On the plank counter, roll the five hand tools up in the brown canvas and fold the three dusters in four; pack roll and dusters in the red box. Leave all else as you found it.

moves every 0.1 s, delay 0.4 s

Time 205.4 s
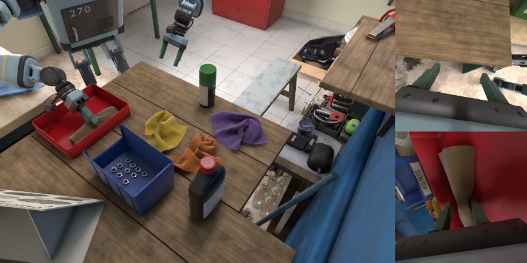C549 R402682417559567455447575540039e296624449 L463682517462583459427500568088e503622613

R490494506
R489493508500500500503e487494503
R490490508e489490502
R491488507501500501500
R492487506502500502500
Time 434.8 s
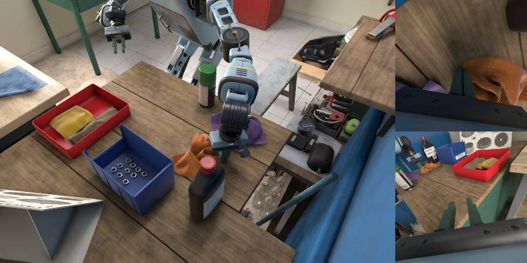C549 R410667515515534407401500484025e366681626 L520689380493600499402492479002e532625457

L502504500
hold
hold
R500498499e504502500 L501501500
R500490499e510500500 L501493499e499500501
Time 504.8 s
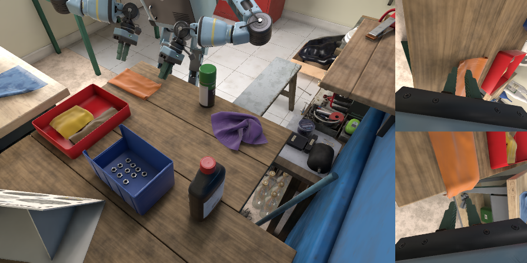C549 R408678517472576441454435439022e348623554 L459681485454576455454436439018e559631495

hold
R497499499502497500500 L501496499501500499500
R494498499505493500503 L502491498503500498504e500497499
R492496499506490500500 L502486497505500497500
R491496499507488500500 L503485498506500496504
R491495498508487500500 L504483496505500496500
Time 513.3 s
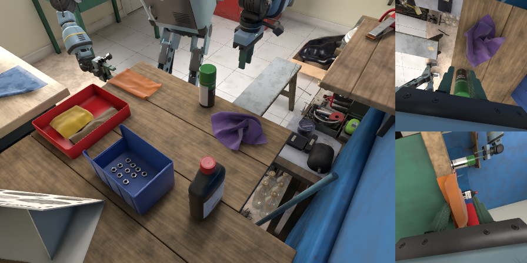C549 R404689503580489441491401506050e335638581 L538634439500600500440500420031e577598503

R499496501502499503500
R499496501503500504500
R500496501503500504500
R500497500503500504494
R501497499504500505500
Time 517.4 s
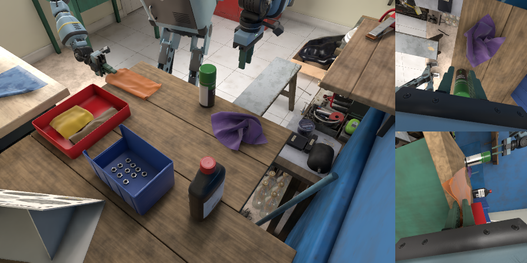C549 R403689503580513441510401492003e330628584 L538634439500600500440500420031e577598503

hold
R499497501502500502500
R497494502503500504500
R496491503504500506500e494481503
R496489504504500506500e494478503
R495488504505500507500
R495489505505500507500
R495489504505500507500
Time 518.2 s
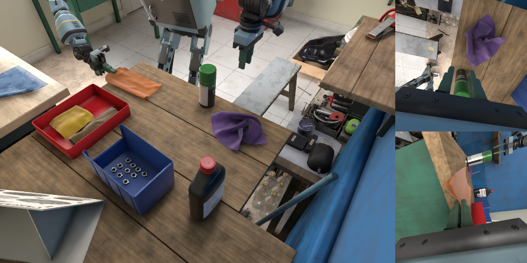C549 R402687504579516441513401490003e329626584 L538634439500600500440500420031e577598503

R494489504505500507500
R494489504505500507500
R494489505506500507500
R495489505506500508500
R495489505506500508500
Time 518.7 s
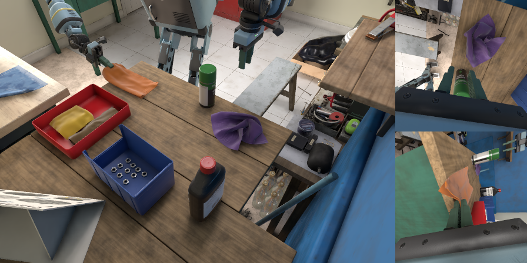C549 R400681506576531443524405481003e326614587 L538634439500600500440500420031e577598503

R494489505506499508500
R494489505506499507500e504470498
R494491505505500507500e502480503
R494492505505500507500e500485507
R494491504505500506500e501486506
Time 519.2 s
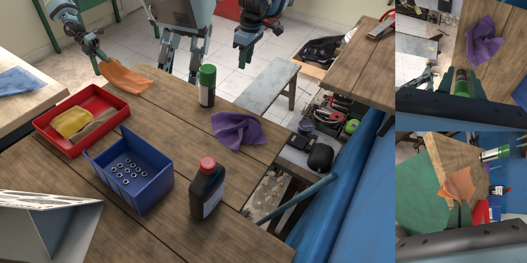C549 R396675509571546447537411472003e325599587 L538634439500600500440500420031e577598503

R494492504505500506500e501489506
R495491504505500506500e501489506
R494489504505500507500e500488508
R493490506506500507500e501488507
R493492505506500507500e502490504
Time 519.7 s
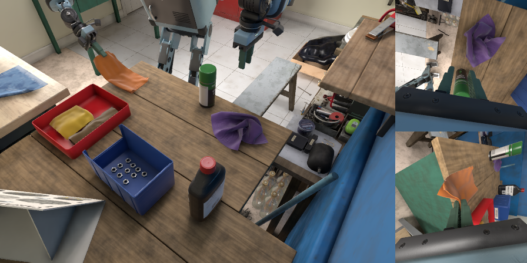C549 R393670511564560452548420464003e327588588 L538634439500600500440500420031e577598503

R494493504505500506500e501490505
R495493503503500505500e502491503
R496496502502500504500e502492501
R498498501502500502500
hold
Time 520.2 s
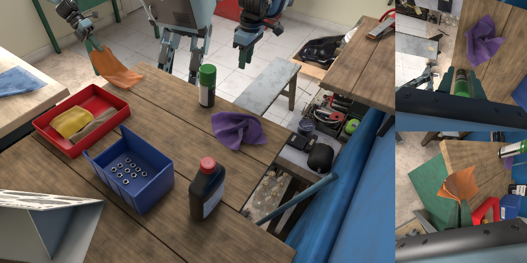C549 R390665514557571458557429457003e327583592 L538634439500600500440500420031e577598503

hold
hold
R502499499501500502500
R505498497503500505500e508487488
R507497495505500507500e512483482
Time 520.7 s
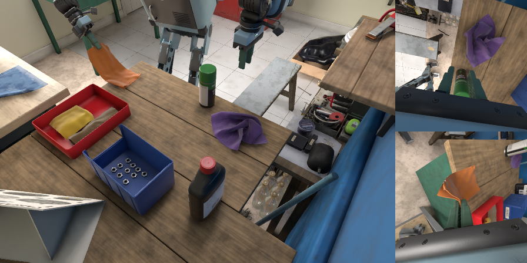C549 R388663514553575461560434455003e328580593 L538634439500600500440500420031e577598503

R509497494506500508500e514482479
R509496493506500508500e516481478
R509497494506501508500e516485479
R509497494506501509500e515489480
R508497494506500509500e514491481
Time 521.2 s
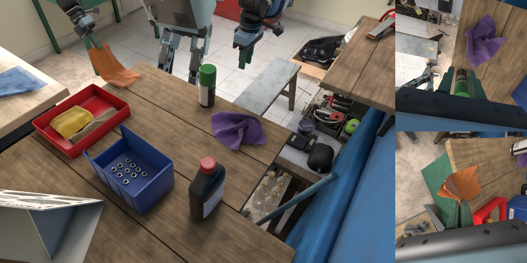C549 R390662513547581465565441452003e331575588 L538634439500600500440500420031e577598503

R508497494506500508500e513494481
R509498494506500508500e513497480
R509499494506500508500e513499480
R509500494506500508500e513502480
R510502493506500508500e513504479
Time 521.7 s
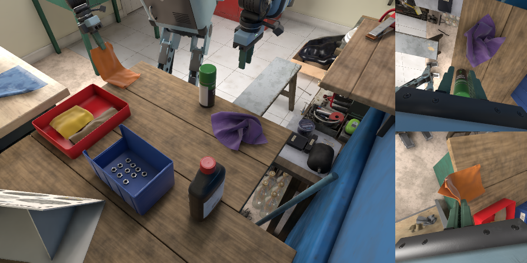C549 R395660510534591475573458446003e339568577 L538633439500600500440500420031e577598503

R510503492505500508500e513506478
R510504492505500507500e512508479
R510505493505500506500e512510480
R511507493505500507500e514510479
R510506493505500507500e517507479
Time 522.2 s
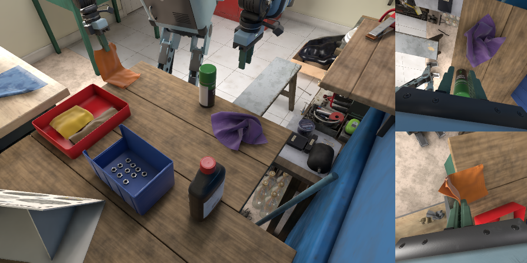C549 R400660506520597485578475442003e345568567 L538634439500600500440500420031e577598503

R510506493505500507500
R510506493505500507500
R510507493505500507500
R510507493505500506500
R509508493505500506500
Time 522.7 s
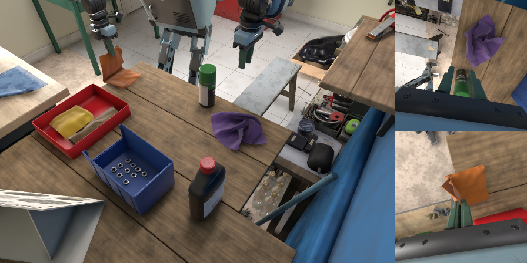C549 R406663502507600494580491440003e353573555 L538633439500600500440500420031e577598503

R509508494505500507500
R508509494504500507500
R508510495504500507500
R507511495505500506500
R507511495505500506500
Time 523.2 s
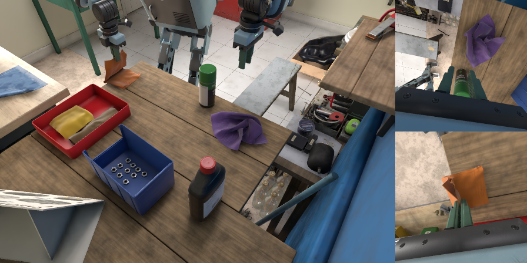C549 R411667498495600504580506440003e365575545 L538634439500600500440500420031e577598503

R507512495504500506500
R506512495504500506500
R506512496504500506500
R506512496504500506500
R505510496504500506500
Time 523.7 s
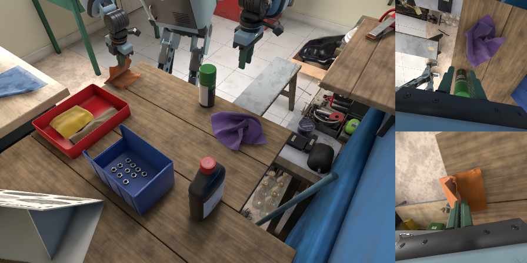C549 R415673495483598513578521441003e377580538 L538634439500600500440500420031e577598503

R505509497503500505500e514516494
R504507498502500503500e507516495
R502505498502500502500e505511497
Re503506498
hold
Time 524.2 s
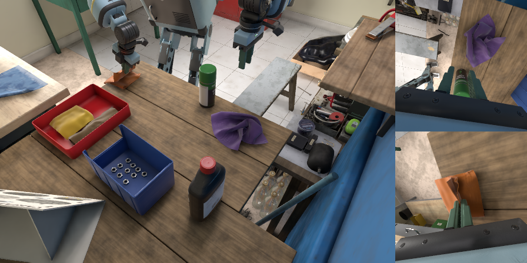C549 R418679493473594520575534443003e388587532 L538634439500600500440500420031e577598503

R500499500
hold
hold
hold
hold
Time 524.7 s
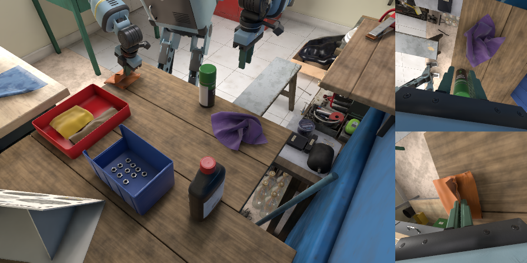C549 R419680492471593522575537444003e390592531 L538633439500600500440500420031e577598503

R500501500501500501500
R500503500
R500505500501500501500
R500505499501500501500e500509499
R500506499501500502500e501513498
R500507499e500511499
R500505500501500501500e500507500
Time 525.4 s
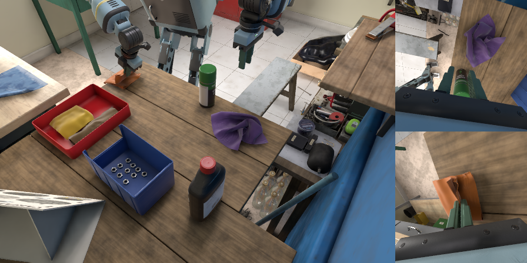C549 R419681493470593523574538445003e391593531 L538634439500600500440500420031e577598503

R500505500501500501500
R500503500
R500503500
hold
hold
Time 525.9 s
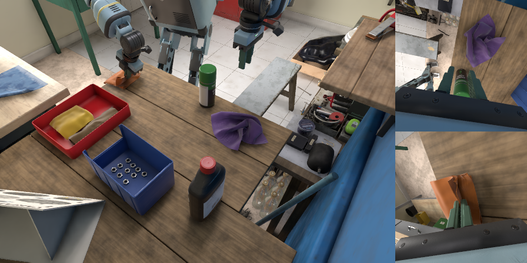C549 R419684492468592524573540445003e391598530 L538634439500600500440500420031e577598503

hold
hold
R499499501500500500510
R498498502500500500512
R497497501
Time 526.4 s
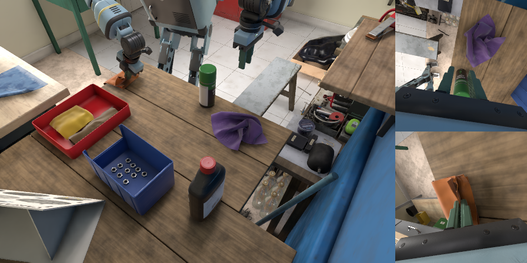C549 R419685492467591524573541445003e392599530 L538634439500600500440500420031e577598503

R498497501
R500496500
R502495499
R502496499
hold
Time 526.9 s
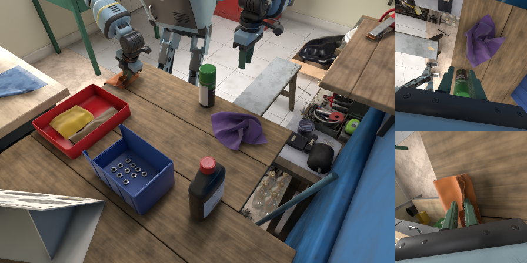C549 R418684493467591524573541445015e391598530 L538634439500600500440500420031e577598503

hold
R502496499500500499503
R504493497499500498508
R505489495497500497500
R505487496496500495503
R501485498495500493500
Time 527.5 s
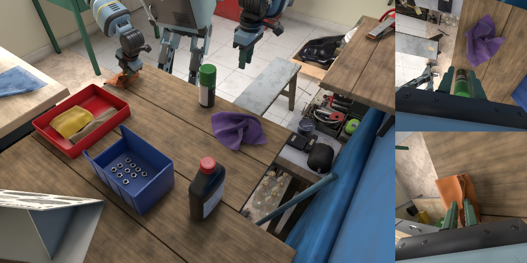C549 R418683493467591524573541445015e391597530 L538634439500600500440500420031e577598503

R498485500494500492504
R497485502494500492500
R497485502494500491500
R497487502494500492500
R497489502495500494503
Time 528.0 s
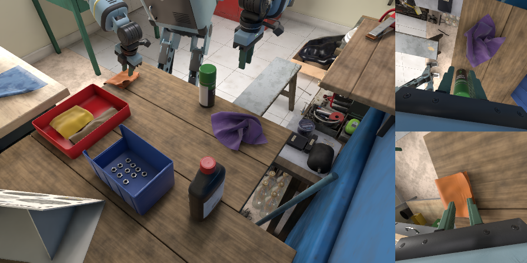C549 R420677491474595519576532443026e387592532 L538634439500600500440500420031e577598503

R498491501497500495500
R498494500498500496500
R499498501
R500499500
hold
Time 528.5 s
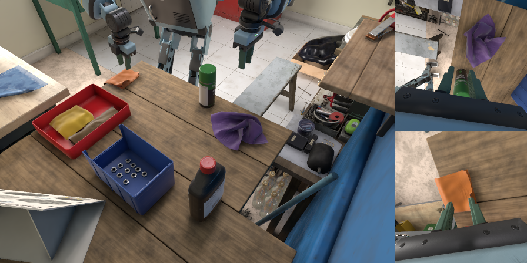C549 R419670492488599508579514441033e374585537 L538634439500600500440500420031e577598503

hold
R496501503497500497500
R491501506495500493503
R486500509492500489500
R485500510491500488503
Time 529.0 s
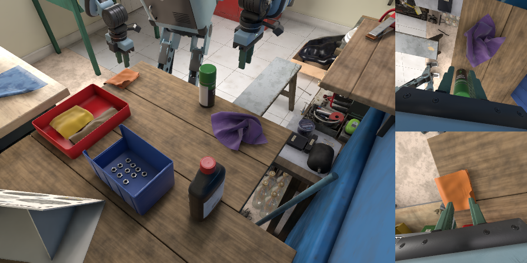C549 R418668492492599506580511441033e372584538 L538634439500600500440500420031e577598503

R484500511490500487500
R484500511490500486500e460505532
R484500511490500486500e463505534
R484500511490500487504e464510536
R484500512490500487500e465516538
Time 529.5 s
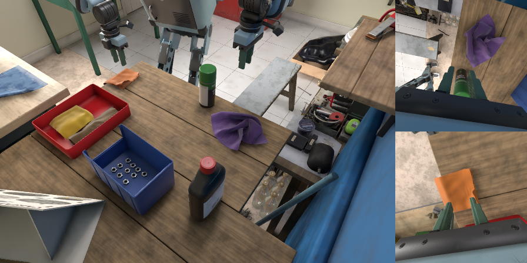C549 R413668495505600496580493440038e358584546 L538634439500600500440500420031e577598503

R484500511490500487500e469517539
R485502511491500486500e473519539
R486505510491499486504e476522539
R488506508490499486500
R489507508490500487500
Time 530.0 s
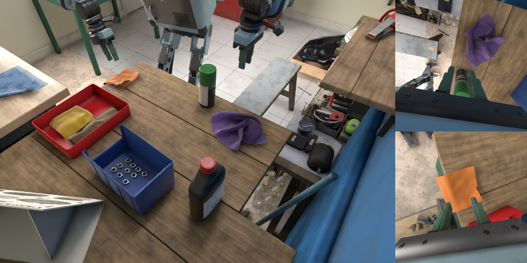C549 R405668502530593477574463445042e338589565 L538633439500600500440500420031e577598503

R490509508490500486500
R491509506490500486503
R491511506490500486500
R492511506490500487500
R492512506490500487500
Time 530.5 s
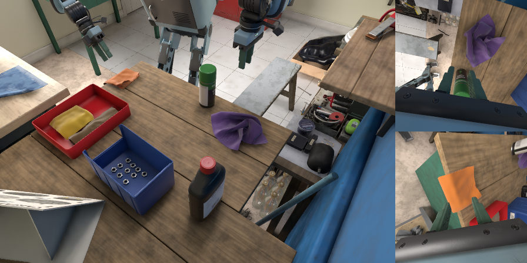C549 R398670507551577462562436454046e326601585 L538634439500600500440500420031e577598503

R492512506490500486503
R494513504489500486500e505536522
R497513502489500487500e507534515
R501516499489500487500
R504518496490500486500
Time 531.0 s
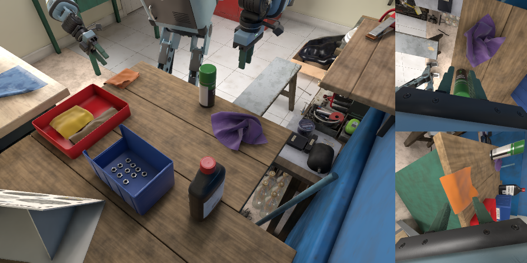C549 R393676510568554450543416467049e323617601 L538634439500600500440500420031e577598503

R507517495490500487500
R508516495491500489500
R506512496494500492500
R504509497496500495500
R502504498498501498500
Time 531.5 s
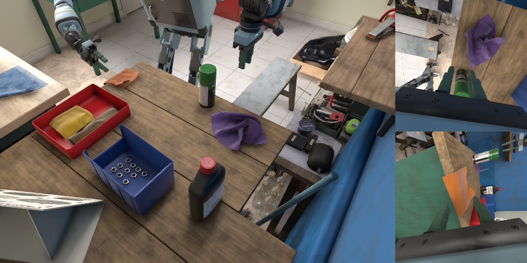C549 R392684511578526442520403484052e328637608 L538634439500600500440500420031e577598503

hold
R500500500500500500500
hold
hold
hold
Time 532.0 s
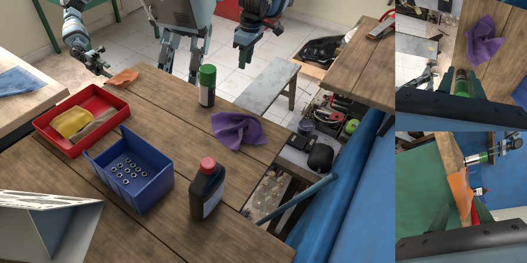C549 R395690509580509440508400495052e334650608 L538634439500600500440500420031e577598503

R502500499500500499500
R503500498499500499500
R504500497499500499500
R504500497499500499500
R505500497499500498500
R505500497499500498500
R505499496
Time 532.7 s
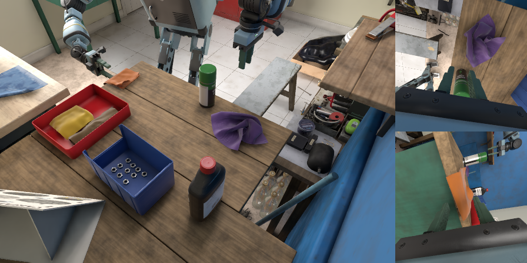C549 R396690508580508440507400495052e335650607 L538634439500600500440500420031e577598503

R504499496499500499500
R505500496499500498500
R505500497499500498500
R504500497499500499503
R504500497498500498500
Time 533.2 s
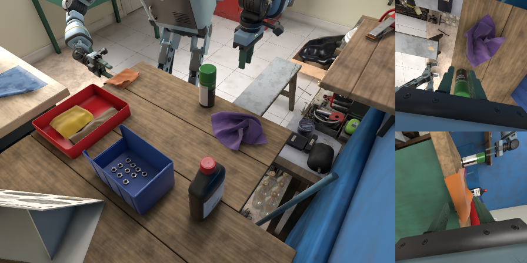C549 R398690506580505440504400497052e336653606 L538634439500600500440500420031e577598503

R505500496
R505500497498500498500
R504499497498500497500
R504500497498500497500
R504499496498500497500
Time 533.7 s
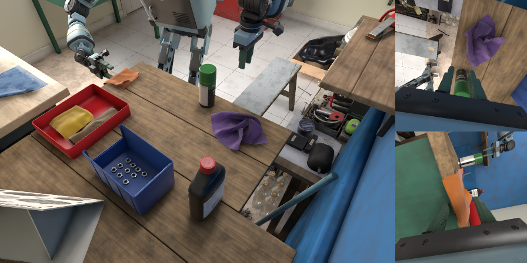C549 R401690504580501440500400500055e339655604 L538634439500600500440500420031e577598503

R505498497498500497500
R503496498
R502495499
R500495499
R499495500501500501497
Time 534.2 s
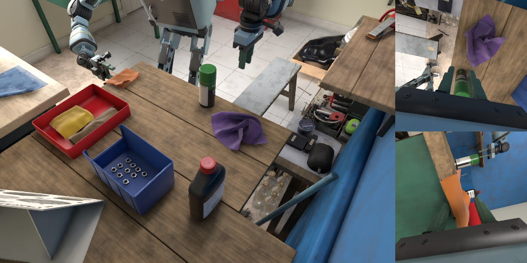C549 R403689503580494440495400503055e342659603 L538634439500600500440500420031e577598503

R499495501502500503500
R499495501503500504500
R499496501503500504497
R500497500503499505500
R501497500504499505496
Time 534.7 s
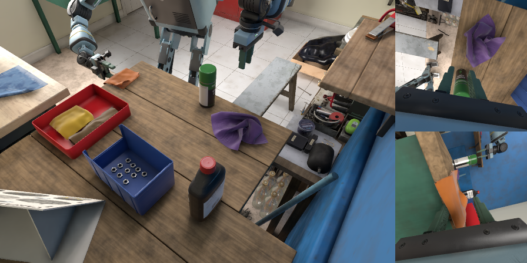C549 R404687502580495440496400503052e341659603 L538634439500600500440500420031e577598503

R500497500504500505500
R500498500503501504500
R501498499502500503500
R501499500502500502500
hold
